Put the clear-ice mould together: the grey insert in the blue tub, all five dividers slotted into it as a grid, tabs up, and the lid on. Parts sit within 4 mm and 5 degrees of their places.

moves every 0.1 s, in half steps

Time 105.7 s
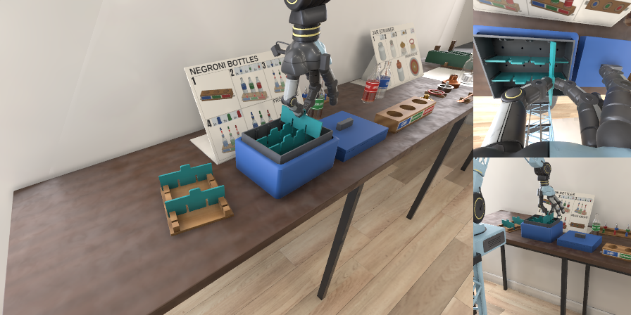C534 R543569408509599509579487560000t500490675i530595676m500510677r470595676e567425318

hold
hold
hold
R501518502
R501538502
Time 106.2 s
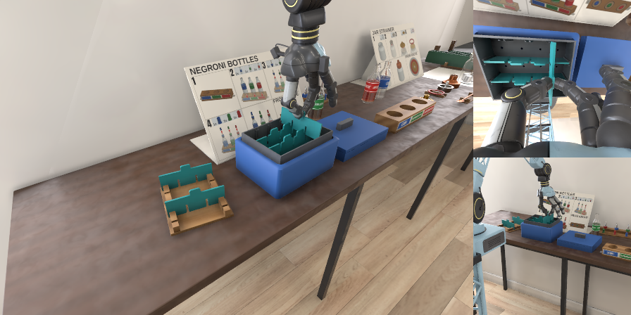C534 R543572408509599509579487560000t500490675i530595676m500510677r470595676e566426319

R501550502
R498546501t500518491m500470484
R500532500502500499500t500506498m500489496
R500518500t500499500m500500501
R500508500m500501500
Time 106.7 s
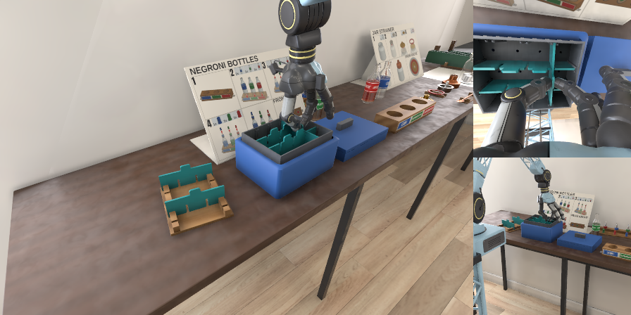C534 R543580408510599509579487560001t500488676i530595676m500512678r470595676e562430323

Rt500500499
Rt500500499m500500499
Rt500497499i500502499m500502499r500502499
Rt500493500i500511495m500505499r500511494
Rt500492501i500516491m500506500r500519489
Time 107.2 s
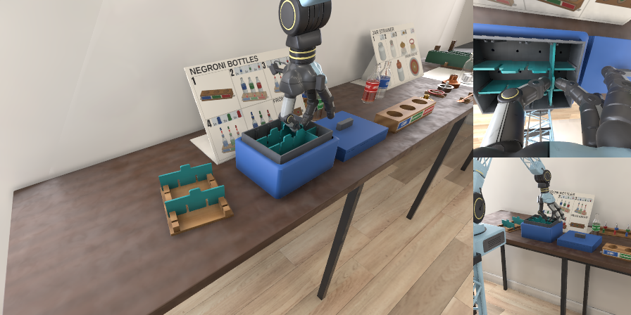C534 R543581408510599509579487560009t500484675i530602673m500516677r470601673e562430323

R502498499t500495501i500516490m500503501r500520488
R502486499i500515490r500517488
R500468500i500511492r500511492
R495440494500496500500i500509494r500507494
R488420482500490500500i500506495
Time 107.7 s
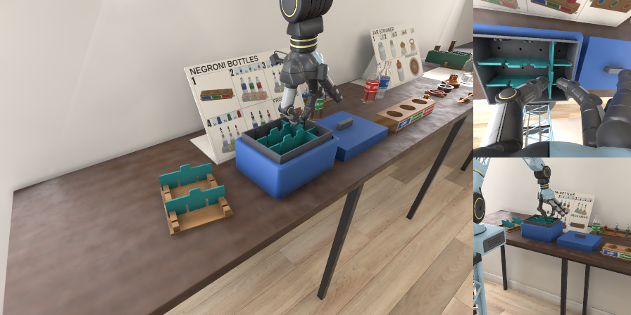C534 R542572408509599510578487561014t500481676i530622659m500518678r470623659e564427320

R465432454497478500500
R437468425497462500500i500502498r500503497
R415500410499450498500r500503497
R405512410499446498500
R399516422499444498500r500503497
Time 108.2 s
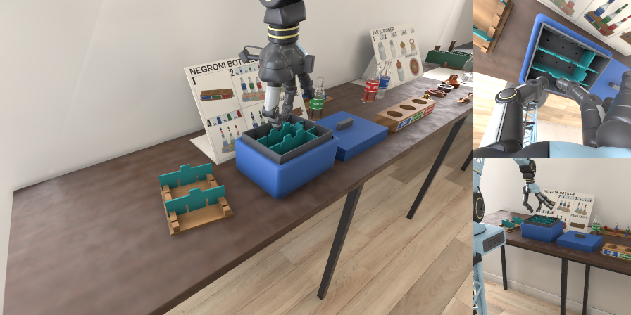C534 R524567388506599512550487586014t500481676i530624657m500518678r470619662e567421309

R392520436498444501500r500503497
R384524448498442501500r500503497
R382526460498442501500r500506494
R379530476498444501500
R377532490498446501500
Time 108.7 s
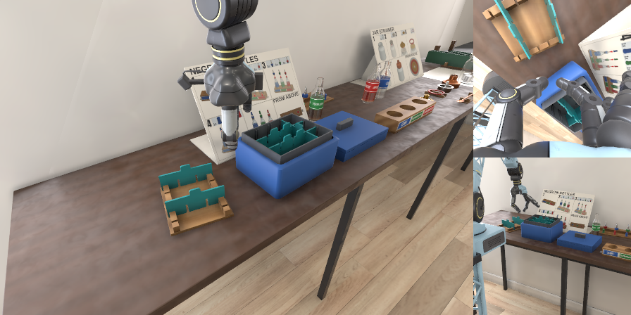C534 R494574378500599512501488599014t500481676i530625657m500518678r470618662e558426309

R379536501500448500500
R382542512500450500500
R398546517498458501500
R419546521500468503500
R449538516500480503500
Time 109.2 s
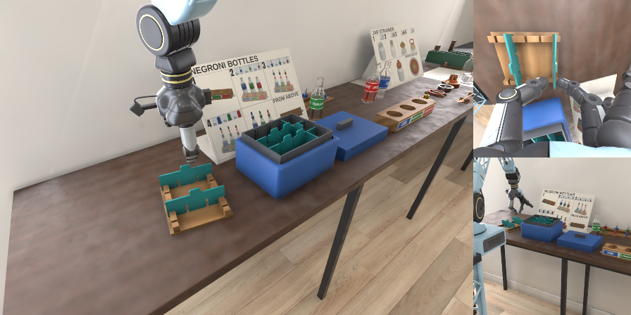C534 R468584381497599511465489593014t500481676i530625657m500518678r470619662e545442319

R472530510500490503500
R491518505500496503500
R500508503
R501500502501500502500
hold
hold
